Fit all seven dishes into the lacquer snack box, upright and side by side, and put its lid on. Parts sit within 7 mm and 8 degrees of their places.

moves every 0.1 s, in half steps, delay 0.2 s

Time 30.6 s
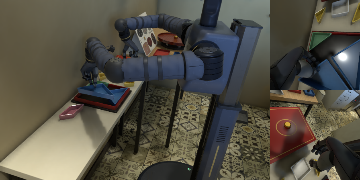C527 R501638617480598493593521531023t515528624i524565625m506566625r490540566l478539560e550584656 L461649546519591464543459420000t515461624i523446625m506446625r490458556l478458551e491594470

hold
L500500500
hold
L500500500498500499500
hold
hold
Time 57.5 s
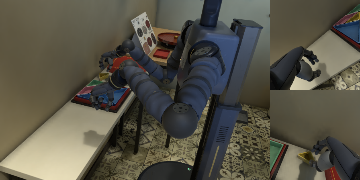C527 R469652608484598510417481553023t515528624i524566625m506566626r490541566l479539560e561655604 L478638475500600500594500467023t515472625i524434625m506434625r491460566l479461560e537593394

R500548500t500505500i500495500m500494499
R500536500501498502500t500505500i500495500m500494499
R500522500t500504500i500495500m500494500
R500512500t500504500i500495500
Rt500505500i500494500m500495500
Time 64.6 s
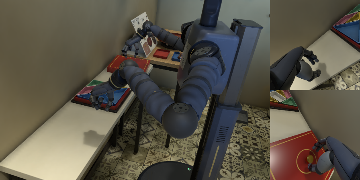C527 R506646659499600499404499473049t515515624i524578625m507579625r490540566l479539560e600622647 L478638475500600500594500467023t515472625i524434625m506434625r491460566l479461560e537593394

R499522498t500504500i500496500m500496500
R500544500t500505500i500495500m500495500
R500548500t500505500i500495500m500495500
R500538500t500505500i500495500m500495500
R500524500t500504500i500495500m500495500
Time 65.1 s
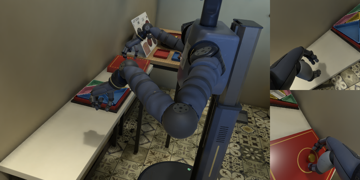C527 R506651659500600500404500473043t515518624i524575625m507576625r490540566l479539560e601624646 L478638475500600500594500467023t515472625i524434625m506434625r491460566l479461560e537593394

R500510500t500504500i500495500m500495500
Rt500504500i500495500m500495500
Rt500505500i500495500m500495500
Rt500505500i500495500m500495500
Rt500501500i500494500m500495500
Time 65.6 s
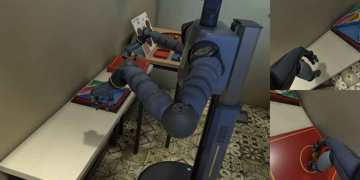C527 R506657659500600500404500473030t515524625i524568626m507568625r490540566l479539560e601626644 L478638475500600500594500467023t515472625i524434625m506434625r491460566l479461560e537593394

Ri500494500m500499500
Ri500496500
Rt501511498i499497499m499496499r500500499l500501499
Rt502519495i498494497m499492497r500500497l500500497
Rl501500497
Ri499492498m500492497r500500497l501500497
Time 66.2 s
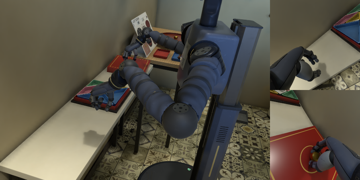C527 R506657659500600500404500473023t515525625i524561626m507564626r490540566l479539560e601626644 L478638475500600500594500467023t515472625i524434625m506434625r491460566l479461560e537593394

Rt502517495i499491497m500491496r500500497l501501497
Rt502519495i499490497m500490496
Rr500500497l500500498
Rr500500497l500500498
Rl500500498
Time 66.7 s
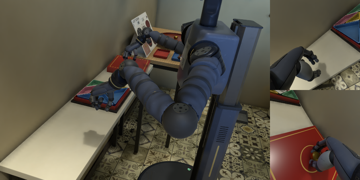C527 R506657659500600500404500473020t515528624i524561625m506563625r491540561l479540555e601626644 L478638475500600500594500467023t515472625i524434625m506434625r491460566l479461560e537593394

Rr500501497l500501498
R498498501
R498494501
R500486500t501519494r499501499l500501499
R500474500
R498458494t502522493i498489497m499489496r499501499
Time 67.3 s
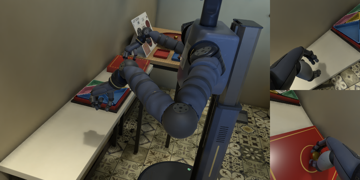C527 R506657659500600500404500473019t515528624i524561625m506563625r491541557l479541552e601625644 L478638475500600500594500467023t515472625i524434625m506434625r491460566l479461560e537593394

R495440485r500502499
R488442460i498489496m499489495
R478460427500502500500
R471480406
R467490399500502500500
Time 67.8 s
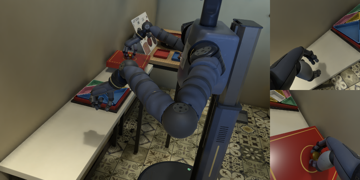C527 R504646655500600500404500473019t515528624i524561626m506563626r490543556l478541551e599622647 L478638475500600500594500467023t515472625i524434625m506434625r491460566l479461560e537593394

R467496399500502500500
R467496397500502500500
R469496397500502500500
R469496397
R467496397499504502500
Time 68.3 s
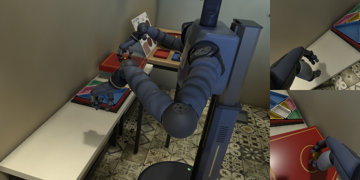C527 R496644629501600500403501475019t515528624i524561625m506562625r490543556l478541551e592620650 L478638475500600500594500467023t515472625i524434625m506434625r491460566l479461560e537593394

R467496399e423530482
R467498397e414548465
R467498397500502500500
R467496397
R467494397499502502500
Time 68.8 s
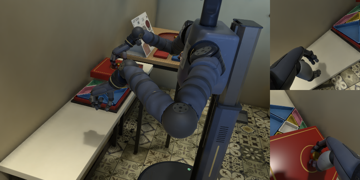C527 R487644601500600500403500478019t515528624i524561625m506562625r490543556l478541551e573625647 L478638475500600500594500467023t515472625i524434625m506434625r491460566l479461560e537593394

R469496397499502502500
R469498397500502500500
R467496399500502500500
R468496401
R474496414500502500500
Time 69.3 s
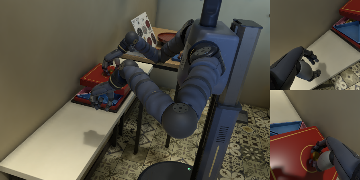C527 R478644573500600500402500480019t515528624i524561625m506562625r490543556l478541551e549636629 L478638475500600500594500467023t515472625i524434625m506434625r491460566l479461560e537593394

R482496432t501522493m500490496
R489502457
R495512483
R499514498
hold
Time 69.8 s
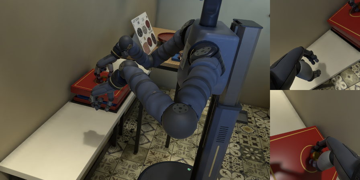C527 R472644553500600501402501481019t515528624i524561625m506562625r490543556l478541551e535638613 L478638475500600500594500467023t515472625i524434625m506434625r491460566l479461560e537593394

hold
hold
R501506498
R501516498499502498500
R502522499
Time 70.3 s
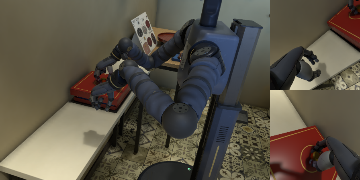C527 R472646552500600500402500481019t515528624i524561625m506563625r490543556l478541551e536639613 L478638475500600500594500467023t515472625i524434625m506434625r491460566l479461560e537593394

R502522499
R502514499
hold
hold
R500504500
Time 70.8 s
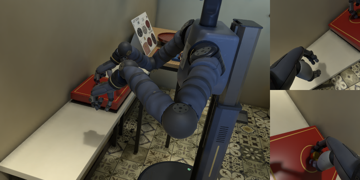C527 R472651552501600500402501482019t515528624i524561625m506563625r490543556l478541551e538641613 L478638475500600500594500467023t515472625i524434625m506434625r491460566l479461560e537593394

R500512500
R502512499
R502508499
hold
hold
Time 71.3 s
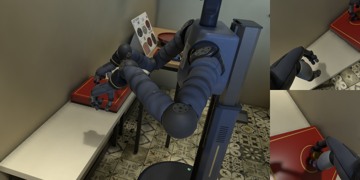C527 R472654552501600500402501482019t515528624i524561625m506563625r490543556l478541551e540642613 L478638475500600500594500467023t515472625i524434625m506434625r491460566l479461560e537593394

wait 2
R500500500t501511497i498495498m500495498
Rt500499500i500499500m500499500
R500498500t500498500i500502500m500502500
R500494500t500497500i500503500m500503500
R501484502t500497500i500504500m500504500
R502470501t500494500i500510500m500508500r500499502l500499502
R505456503t501487499i500517499m500514499r500497503l501497503
R508444506t501491500i499514500m500511500r500499505l500498505
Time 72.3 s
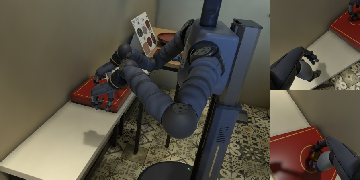C527 R472653552501600500402501482027t514524625i524564625m506566626r490543556l478541551e539641613 L478638475500600500594500467023t515472625i524434625m506434625r491460566l479461560e537593394

R524440518t500496500i499507500r500499503l500499503
R545442530r500501505l500500502
R558448541t500501500i500498500r500499505l501500502
R562456546i500499500r500499505e515468562
R559466543e516450581
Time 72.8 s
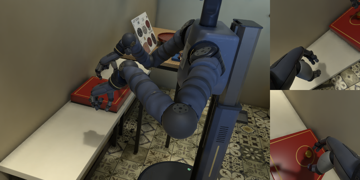C527 R477639556501600500402501482050t515515624i524580625m506579626r490541561l478539556e536638615 L478638475500600500594500467023t515472625i524434625m506434625r491460566l479461560e537593394

R549474537l500500502e516448574
R527484521e510468545
R510494505
Rl500500501
hold
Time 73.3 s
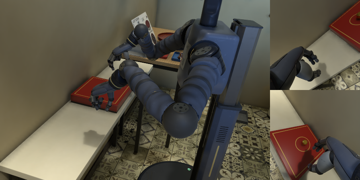C527 R490630566500600500402500482049t515515624i524579625m506579626r490540566l479539559e540628631 L478638475500600500594500467023t515472625i524434625m506434625r491460566l479461560e537593394

hold
R501500502
hold
hold
hold
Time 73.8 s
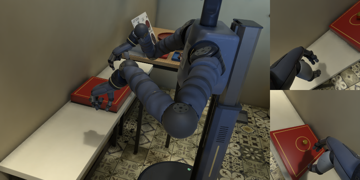C527 R491630565501600500402501482049t515515624i524579625m506579626r490540566l479539559e539628631 L478638475500600500594500467023t515472625i524434625m506434625r491460566l479461560e537593394

hold
hold
hold
hold
hold
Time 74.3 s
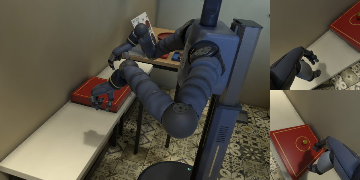C527 R491630565501600500402501482049t515515624i524579625m506579626r490540566l479539559e539628631 L478638475500600500594500467023t515472625i524434625m506434625r491460566l479461560e537593394

hold
hold
hold
hold
hold
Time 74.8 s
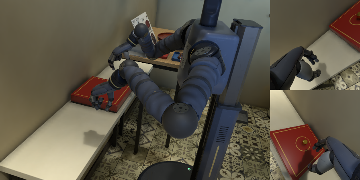C527 R491630565501600500402501482049t515515624i524579625m506579626r490540566l479539559e539628631 L478638475500600500594500467023t515472625i524434625m506434625r491460566l479461560e537593394

done
